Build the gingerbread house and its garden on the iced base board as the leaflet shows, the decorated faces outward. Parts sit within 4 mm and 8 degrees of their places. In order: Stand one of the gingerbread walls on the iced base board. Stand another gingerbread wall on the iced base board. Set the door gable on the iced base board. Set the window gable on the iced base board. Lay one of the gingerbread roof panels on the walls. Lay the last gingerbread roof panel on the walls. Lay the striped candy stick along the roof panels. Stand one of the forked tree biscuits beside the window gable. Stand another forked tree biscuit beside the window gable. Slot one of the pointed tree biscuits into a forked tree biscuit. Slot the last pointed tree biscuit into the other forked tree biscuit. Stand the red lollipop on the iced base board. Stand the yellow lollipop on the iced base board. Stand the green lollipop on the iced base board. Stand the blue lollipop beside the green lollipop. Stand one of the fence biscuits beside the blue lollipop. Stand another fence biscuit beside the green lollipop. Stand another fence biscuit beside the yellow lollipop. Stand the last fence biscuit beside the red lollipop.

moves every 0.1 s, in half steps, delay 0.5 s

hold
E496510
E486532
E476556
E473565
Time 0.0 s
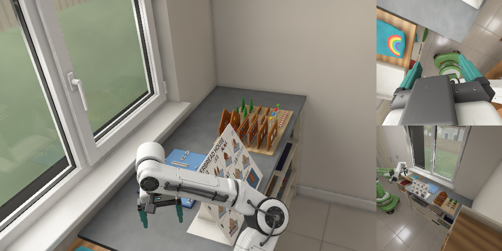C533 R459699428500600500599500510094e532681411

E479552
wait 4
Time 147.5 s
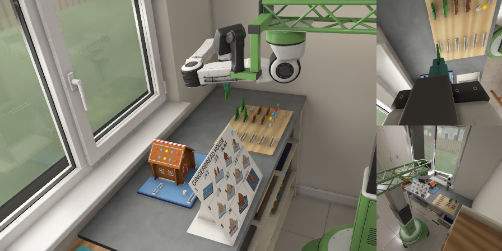C533 R527704654500600501589500455004e488649581

R428498410e512494392
R428500410e518496398
R428500410e523496400
R428500410e527492406
R430498411
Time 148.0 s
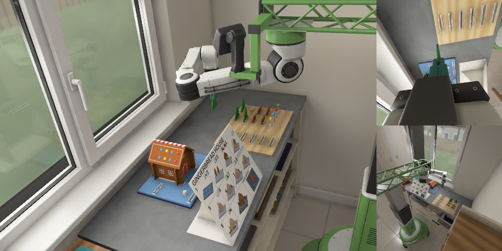C533 R506704628500600500589500455004e485648545

R430498411
R428500410e535510432
R428500410e536506435
R428500410
R428498410
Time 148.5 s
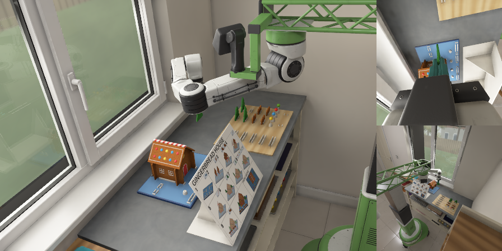C533 R488704606500600500589500455004e490647523

R430500411e527506462
R430502411
R430510411
R431520414
R435540418
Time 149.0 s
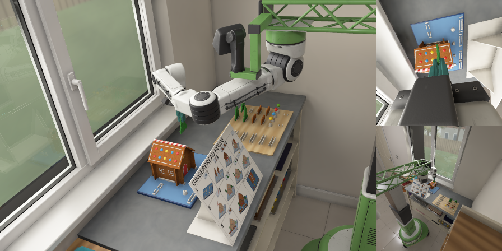C533 R468704582500600500589500455004e499647505

R441558425e510520494
R450578438499502502500e505530503
R459592452e502538510
R474606470499500502500
R486610487
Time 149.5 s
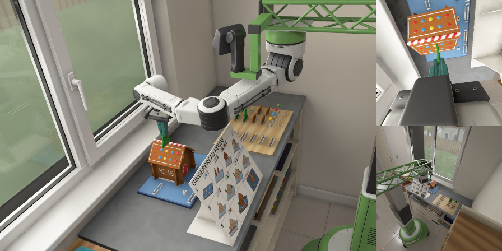C533 R449706558500600500589500455004e505649497

R496606498
R499594502
R501568503
R501542503e499514511
R500518500
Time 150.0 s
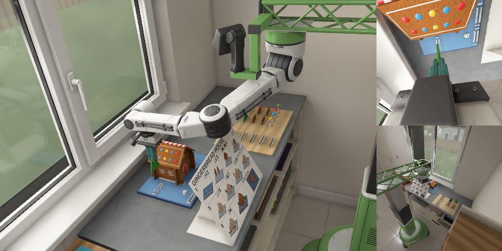C533 R437727543500600500589500454004e506658499

hold
hold
R502498501
hold
R499500502
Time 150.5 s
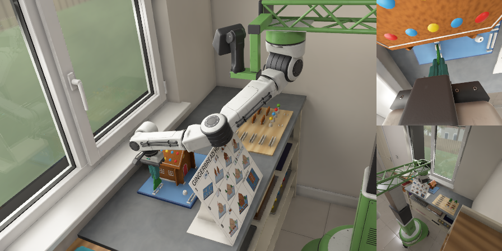C533 R436749542500600500589500455004e506669504

R499504502
R499508502
R500508500
R500508500
R502510501
R502510501
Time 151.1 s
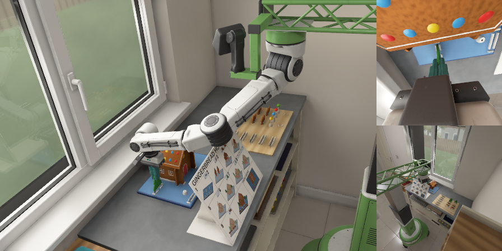C533 R436750543500600500589500455004e506669504

R500508500
R499506502
hold
hold
hold
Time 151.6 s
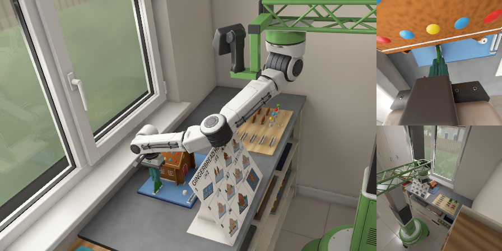C533 R436752542500600500589500455004e506671505

R502498501500500500513
hold
hold
hold
hold
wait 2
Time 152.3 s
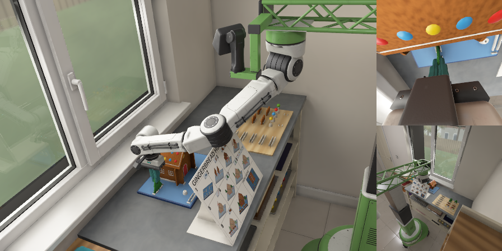C533 R436753543499600499589500455004e506671505

R500500500
hold
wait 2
R500470500
R502438501500500500508
R505412507
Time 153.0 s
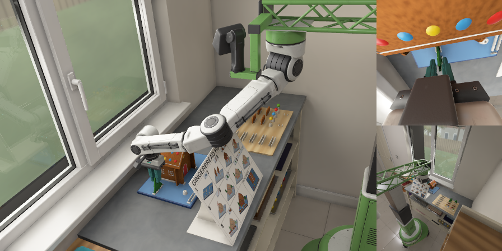C533 R436753543500600500589500455017e506671505

R514402518e496450476
R527402535e498448477
R541412553498500499500
R553432570497500501500
R560452579497500501500
R563472586497500501500
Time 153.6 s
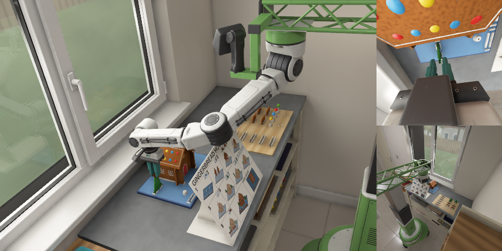C533 R437739544499600500589501455017e506663500

R565486591496500500500e477496529
R567496592e474500536
R568500590497500501500e473504543
R568502590497500501500e472508549
R567500592497500501500
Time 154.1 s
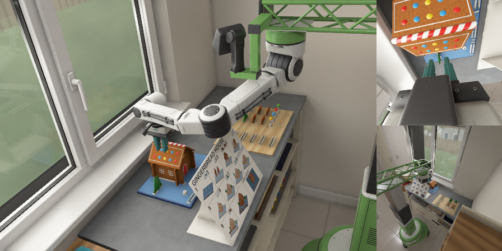C533 R448722558498600498589501455025e505657499

R568500590497500501500
R568498590497500501500
R568498590497500501500e469506578
R567500592497500501500
R568500590497500501500
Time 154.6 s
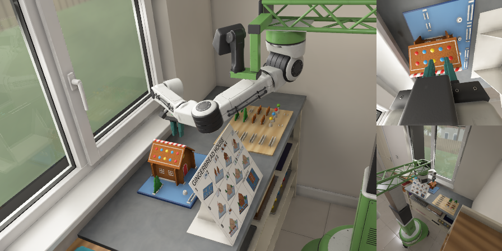C533 R466720582497600495589501455025e498657509

R568500590497500501500
R568498590497500501500
R567500592497500501500e490504608
R568500590497500501500e497502612
R568498590497500501500e505502611
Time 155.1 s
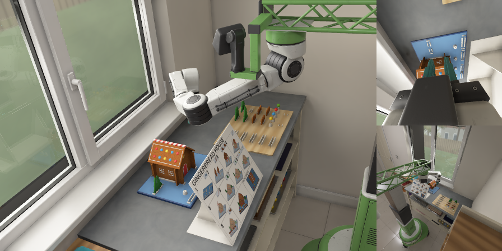C533 R484720606495600492589500455025e490660529

R568498590497500501500e513504612
R568500590497502501500e514484613
R568500590497502501500e519472613
R566498589498500504500e531480612
R566500589e541494608
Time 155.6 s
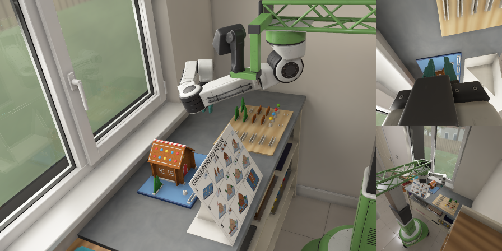C533 R502720631494599489589500455025e487662557

R566504589497500501500e550500604
R564516588497500501500e557504598
R563532586499500502500e564510593
R557554576499500502500e567522578
R548572563e566532565
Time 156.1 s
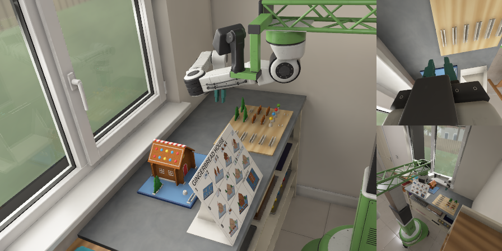C533 R520720655493599486589500454025e493659587

R534582545500500500500e556534545
R521582530
R509564513
R501540503
R498518499
